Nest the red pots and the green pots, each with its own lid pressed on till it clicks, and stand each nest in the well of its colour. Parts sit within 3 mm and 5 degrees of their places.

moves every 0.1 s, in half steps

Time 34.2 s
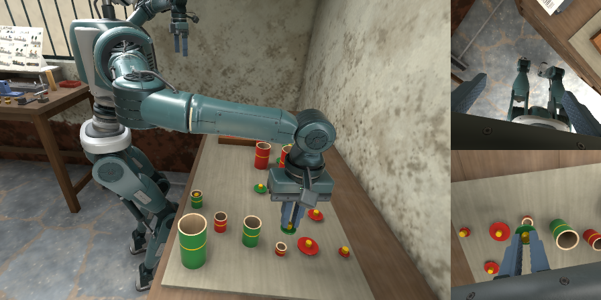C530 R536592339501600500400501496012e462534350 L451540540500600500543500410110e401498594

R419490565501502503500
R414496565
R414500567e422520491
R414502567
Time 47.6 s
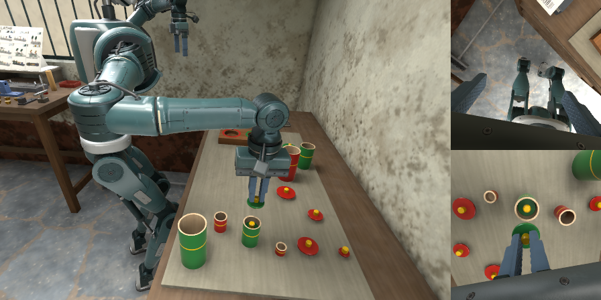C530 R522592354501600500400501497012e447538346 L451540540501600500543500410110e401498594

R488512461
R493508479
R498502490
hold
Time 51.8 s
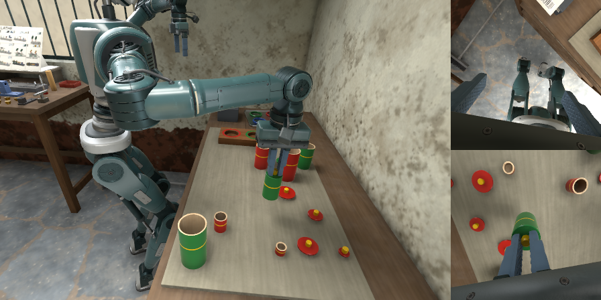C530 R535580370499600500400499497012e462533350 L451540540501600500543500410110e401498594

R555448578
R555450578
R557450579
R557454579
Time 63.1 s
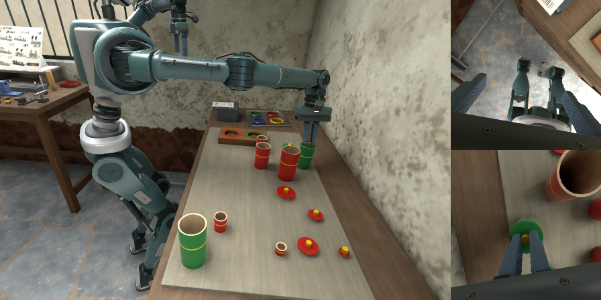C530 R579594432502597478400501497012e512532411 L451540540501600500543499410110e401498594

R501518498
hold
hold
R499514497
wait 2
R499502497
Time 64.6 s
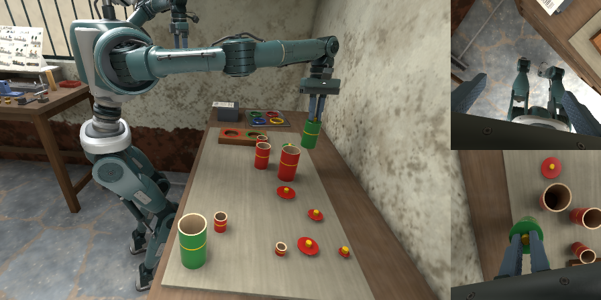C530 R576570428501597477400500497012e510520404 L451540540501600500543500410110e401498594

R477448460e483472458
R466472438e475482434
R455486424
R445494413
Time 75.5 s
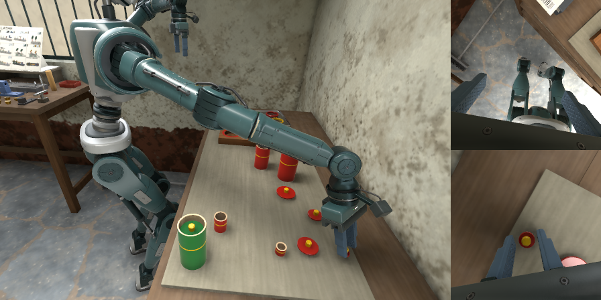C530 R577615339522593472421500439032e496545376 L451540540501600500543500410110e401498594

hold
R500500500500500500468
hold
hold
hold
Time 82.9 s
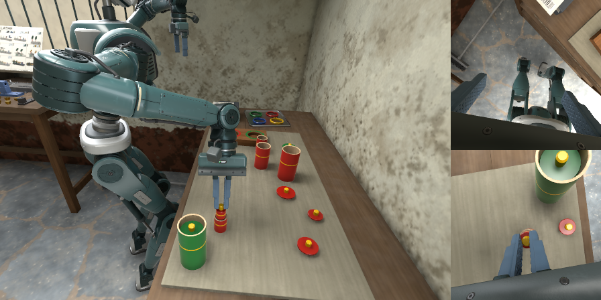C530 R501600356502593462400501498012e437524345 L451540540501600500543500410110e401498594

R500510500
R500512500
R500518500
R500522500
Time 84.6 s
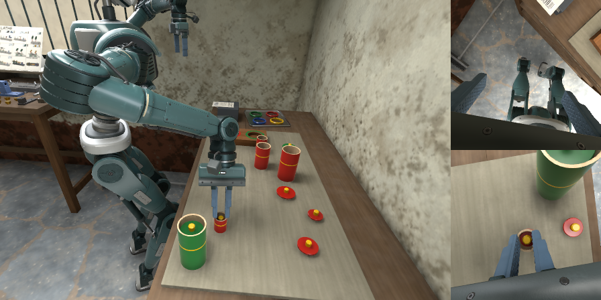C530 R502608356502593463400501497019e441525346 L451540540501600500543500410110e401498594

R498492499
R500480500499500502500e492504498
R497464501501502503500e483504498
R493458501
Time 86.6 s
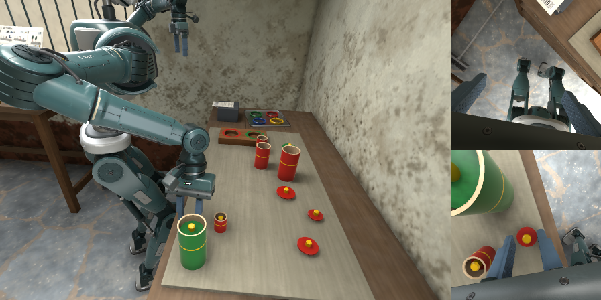C530 R482613356496597478402500518032e421524347 L451540540501600500543500410110e401498594

R502516501
R500512500
hold
hold
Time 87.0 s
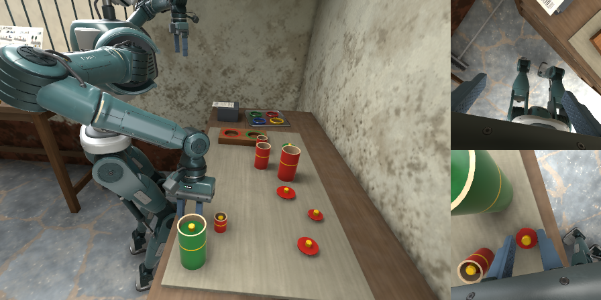C530 R482615356496597478402500518032e423524346 L451540540501600500543500410110e401498594

hold
R500500500500500500468
hold
hold
hold
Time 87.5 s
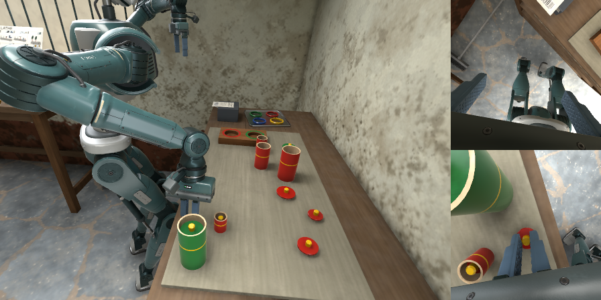C530 R482615356496597478402500518013e423524346 L451540540501600500543500410110e401498594

hold
hold
R502492501e497504501
R502480501e490500502
R506462501e487494503
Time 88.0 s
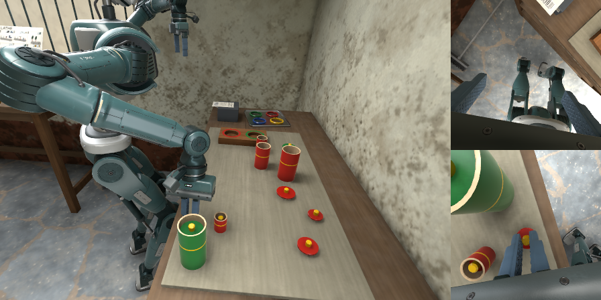C530 R482613356496597478402500518012e422524346 L451540540501600500543500410110e401498594

R515440501e487492503
R529434501e500494500
R541442502e520502496
R558460504e546508492
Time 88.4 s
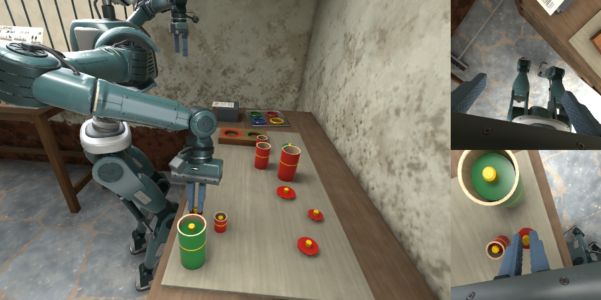C530 R487601356496597478402500518012e422523346 L451540540501600500543500410110e401498594

R570482503e567512491
R568496502e566512492
R553502501
R530502502
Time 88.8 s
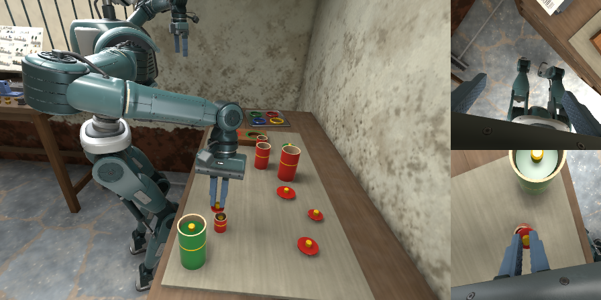C530 R500599357496597478402500518012e434525345 L451540540500600500543500410110e401498594

hold
hold
hold
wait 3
R498500499
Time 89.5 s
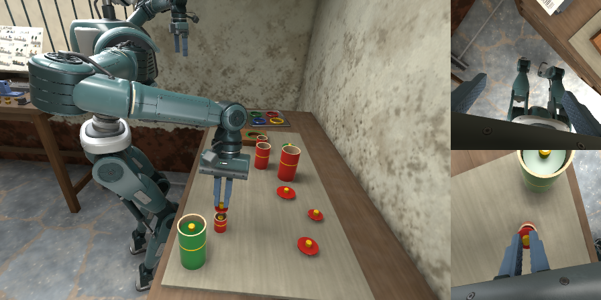C530 R502599357496597478402500518012e436526345 L451540540501600500543500410110e401498594

hold
hold
hold
R501506498
R499514497
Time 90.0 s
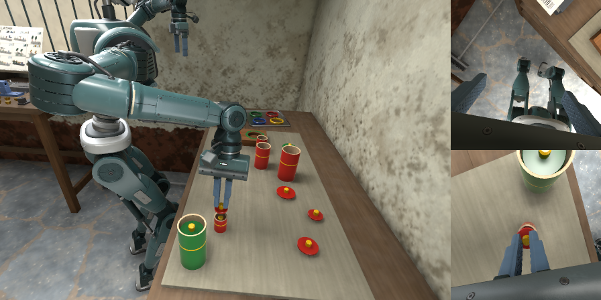C530 R501600357496597478402500518012e436526345 L451540540501600500543500410110e401498594

R499518497
R501518498
R500516500
R500514500
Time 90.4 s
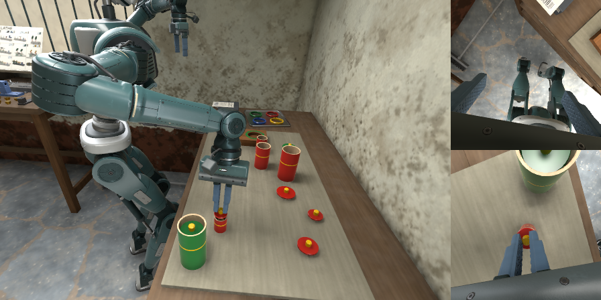C530 R501603356496597478402500518012e437525345 L451540540501600500543500410110e401498594

R500510500
R500508500
R500508500
R500510500
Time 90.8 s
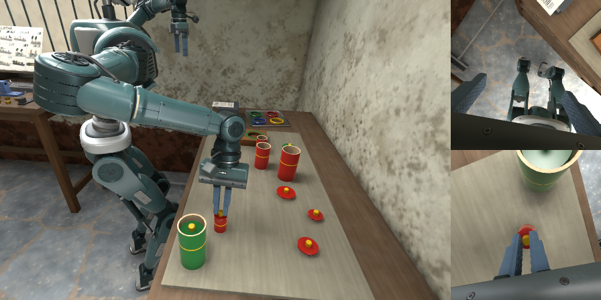C530 R501605356496597478402500518012e437525345 L451540540501600500543500410110e401498594

R500510500
R500510500
R501514498
R499516497
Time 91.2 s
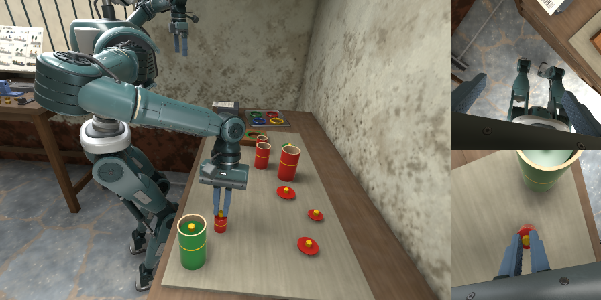C530 R501606356496597478402500518012e438525345 L451540540501600500543499410110e401498594

hold
hold
hold
R501498498
R500484500e489506499
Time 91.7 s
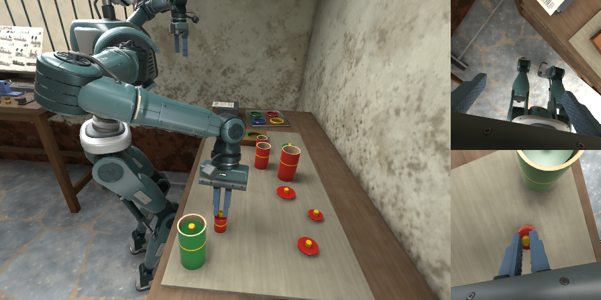C530 R502606356496597478402500518012e438525345 L451540540501600500543500410110e401498594

R505464512
R511448528
R522448551
R532454571
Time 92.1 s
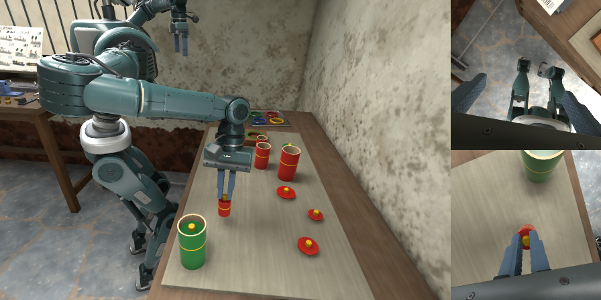C530 R504596363496597478402500518012e439526345 L451540540501600500543500410110e401498594

R537460587
R539462593
R540462595
R543462595503502499500
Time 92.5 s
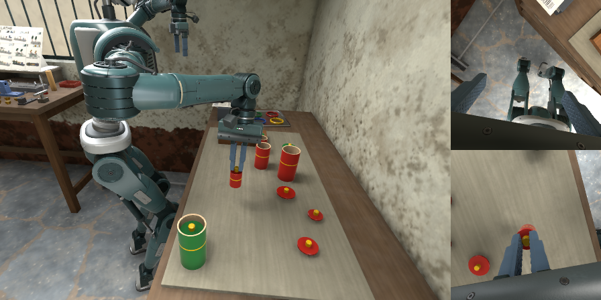C530 R512588383496597477402500518012e454528347 L451540540501600500543500410110e401498594

R542462596
R540462595
R540462595
R540466595
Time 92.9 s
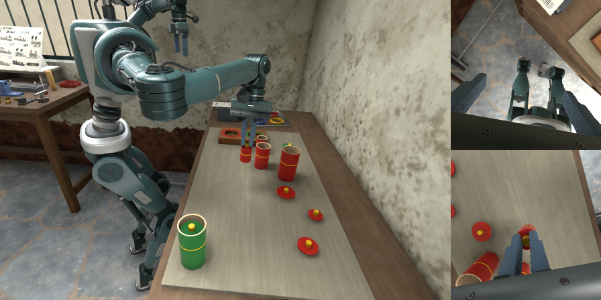C530 R520579402496597478402500519012e473531355 L451540540501600500543500410110e401498594

R541474598
R541484598e586500565
R541492598e581498571
R542498601e576496576
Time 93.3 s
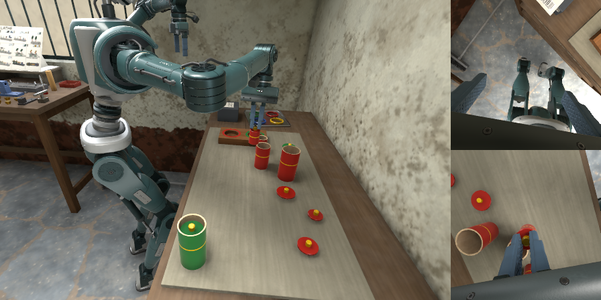C530 R528576423496597478402500519012e491532369 L451540540501600500543500410110e401497594

R542504601e568504583
R543504599e563496585
R541510598e555490587
R539514593e547492586
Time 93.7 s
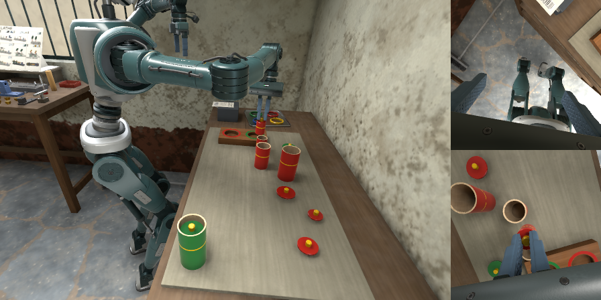C530 R536577444496597478402500519012e504531387 L451540540501600500543500410110e401498594

R534526581e535502573
R527536562
R518532540
R510524525
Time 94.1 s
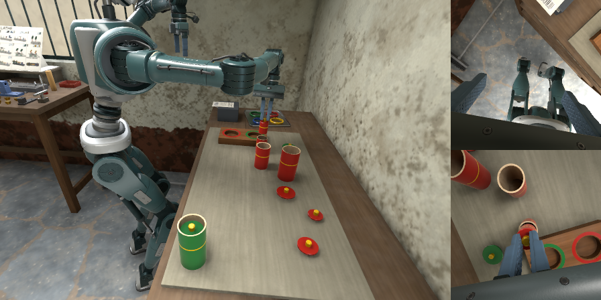C530 R541583456496597478402500519012e509532401 L451540540501600500543500410110e401498594

R505512513
hold
hold
hold
R498506495497500501500
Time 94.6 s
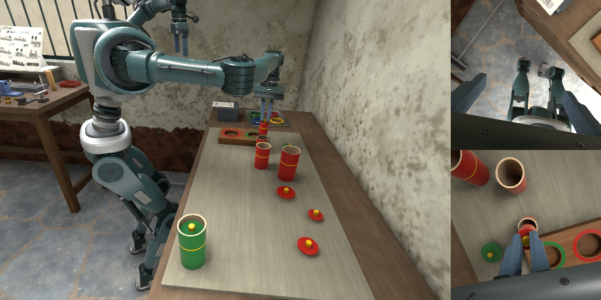C530 R542584457496597478402500518012e510533402 L451540540501600500543500410110e401498594

R497510492496500500500
R497514492
R498514495
R499514497
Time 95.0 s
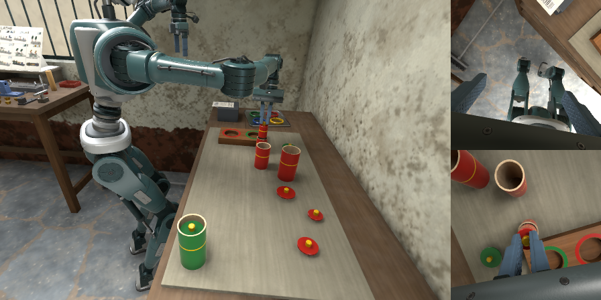C530 R541587455496597476402501519012e510534402 L451540540501600500543500410110e401498594

R500512500
R500508500
R500506500
R500508500
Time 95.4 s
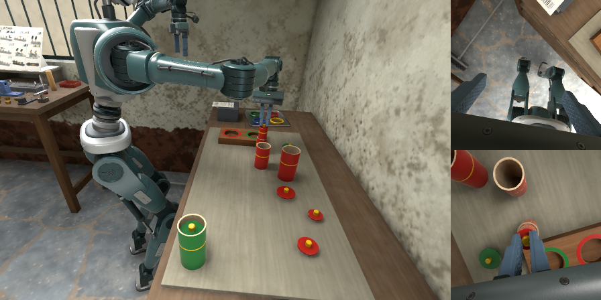C530 R541589455496597476402501519012e510534402 L451540540501600500543500410110e401498594

R500512500
R500518500
R500524500
R500534500
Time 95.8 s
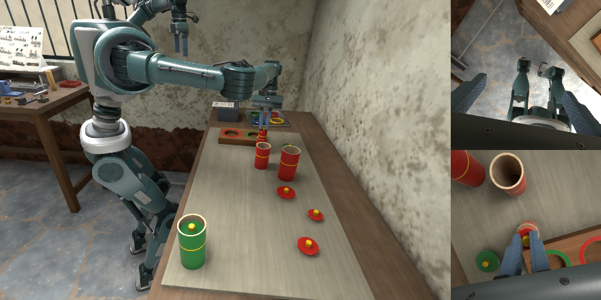C530 R541593455496597476402501519012e510536402 L451540540501600500543500410110e401498594

R500540500
R500536500
R500524500
R500516500
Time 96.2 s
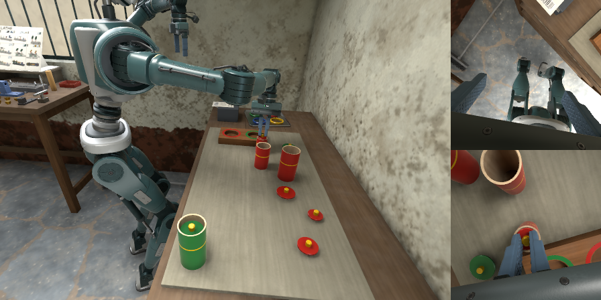C530 R541599455496597476402500519012e510539402 L451540540501600500543500410110e401498594

R500510500
R500508500
R500508500
hold
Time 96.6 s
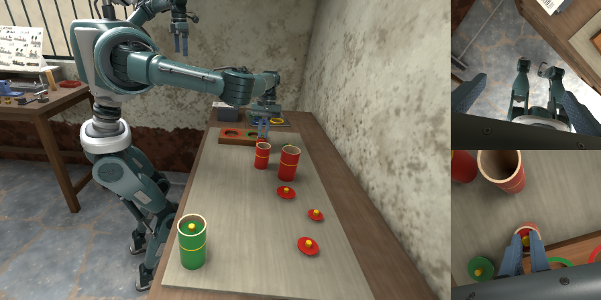C530 R541602455496597476402501519012e509540402 L451540540501600500543500410110e401498594

hold
hold
R500500500500500500510
R500500500500500500504
hold
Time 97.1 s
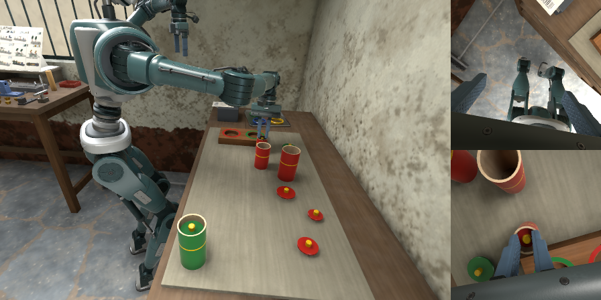C530 R541602455496597476402501519016e509540402 L451540540501600500543500410110e401498594

hold
R500492500
R500480500499500502500
R500464496
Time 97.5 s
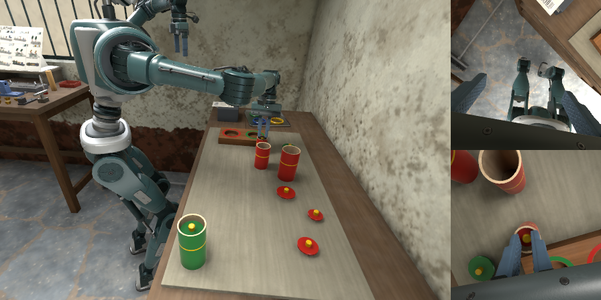C530 R541600455496597476402500519016e510539402 L451540540501600500543500410110e401498594

R503448490502502501500
R510444471
R518450446504504500500
R524462420507506499516
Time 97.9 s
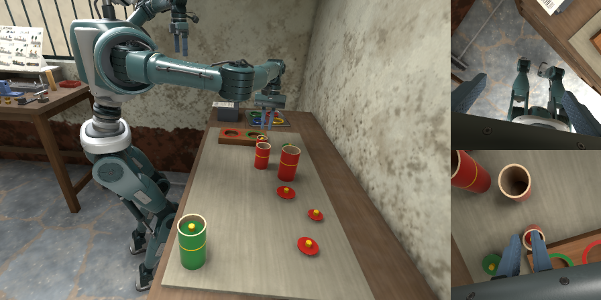C530 R543589450495597478402500520016e508535397 L451540540501600500543499410110e401498594

R527466404510508498500
R529474396508508497500
R530484394508508497500
R533492393508508497500
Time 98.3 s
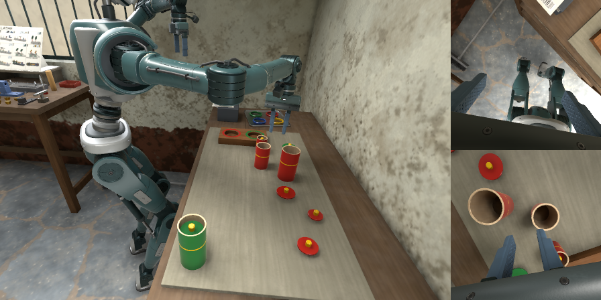C530 R548584432495598483403500525032e501533382 L451540540501600500543499410110e401498594

R532498391508508497500
R531502392508508497500
R531502392508508497500
R531502392508508497500
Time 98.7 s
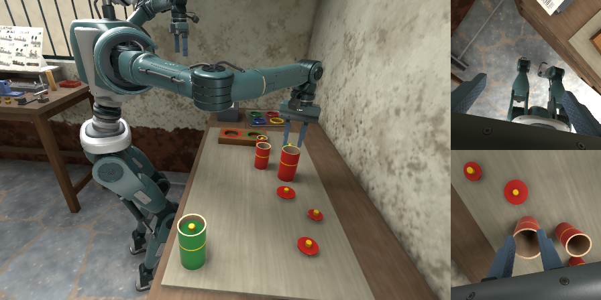C530 R557584407496600491405499531032e495533373 L451540540501600500543499410110e401498594

R528508398508508497500
R526524406506506496500
R524548416506506496500
R522568424506506496500
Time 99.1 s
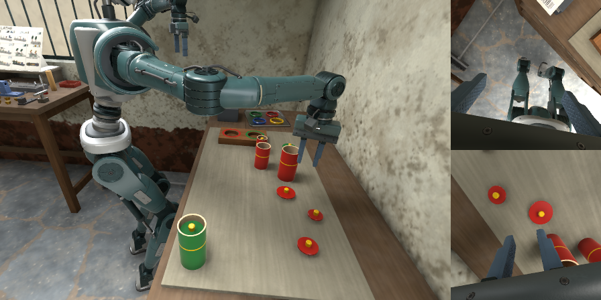C530 R563589387498600497407499536032e492534370 L451540540501600500543499410110e401498594

R520578427504506496500
R519576434504504497500
R516570441
R511556454
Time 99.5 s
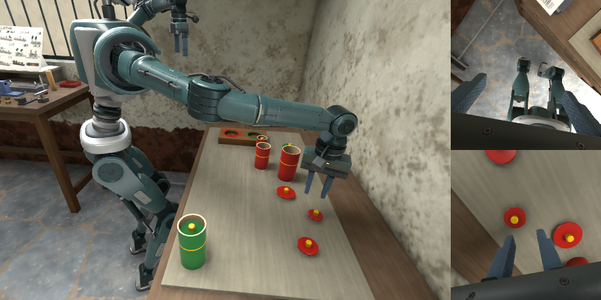C530 R567604373499600501408499539032e494539372 L451540540501600500543499410110e401498594

R508540470
R506522483
hold
R501502498
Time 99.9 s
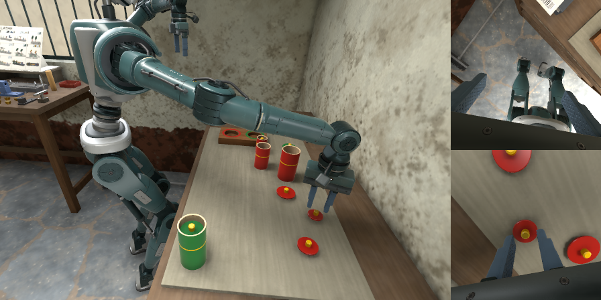C530 R569610369499600501408499538032e496541375 L451540540501600500543500410110e401498594

hold
hold
R502506501
R504514502499500497500
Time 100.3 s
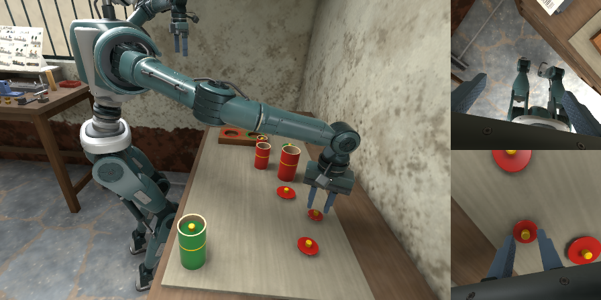C530 R569611369500600500408500538032e496542375 L451540540501600500543500410110e401498594

R503520504e505500503
R500520500
R500516500500500500500
R500512500
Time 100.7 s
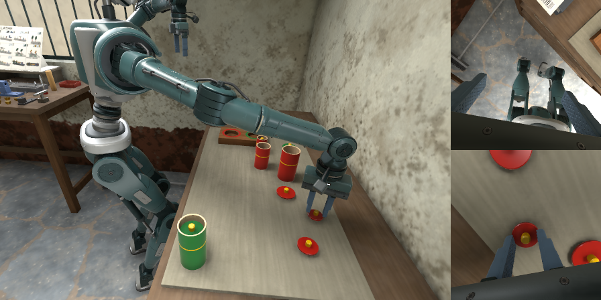C530 R569615369500600500408500538032e496542376 L451540540501600500543500410110e401498594

hold
R500502500
R500500500500500500468
hold
